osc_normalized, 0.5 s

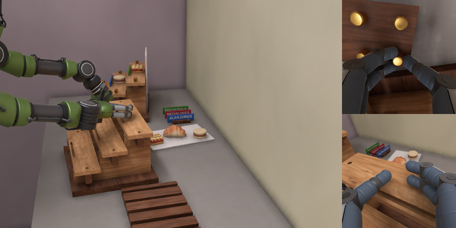R 449 94 207, 79 56 -26, 58 -82 0, 21, tips 0 -20 145, 12 18 147, -12 18 147. L 378 301 61, -4 1 -100, 98 -19 -4, 6, tips 0 13 146, 12 -10 147, -12 -10 147. Base. Camera 308 -1334 753, 19 91 -37, 98 -21 0

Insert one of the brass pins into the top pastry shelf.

[0.000, 0.000, 0.000, 0.000, 0.000, 0.000, 0.68, 0.000, 0.000, 0.000, 0.000, 0.000, 0.000, 0.000, 0.000, 0.000, 0.000, 0.001, 0.180, 0.000, 0.000, 0.000, 1.00, 0.000, -0.094, -0.052, 0.000, 0.073, -0.037, 0.000, 0.070, -0.036, 0.000, 0.000, 0.000]
